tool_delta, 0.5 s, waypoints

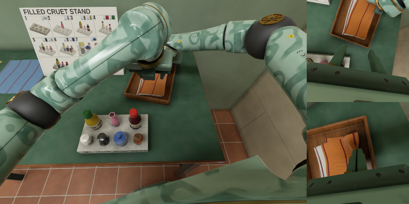R 82 481 559, 11 87 48, 98 -1 -21, 2. L -5 317 321, 4 91 42, 100 -1 -8, 56. Base. Head -15 56. Camera 1327, 0 83 56, 100 0 0

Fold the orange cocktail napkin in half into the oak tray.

R499502502500500500498 L501500500500500501500 B500500500
